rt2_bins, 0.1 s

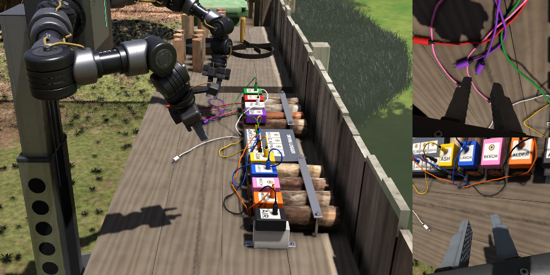R 477 -401 1145, 33 41 -85, 33 -89 -30, 27. L 487 388 966, -18 -29 -94, 85 -52 0, 27. Base. Camera 537 -1652 1701, -3 91 -42, 100 4 0

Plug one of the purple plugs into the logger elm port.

0 128 128 128 128 128 128 193 126 126 124 126 130 126 207 128 128 128
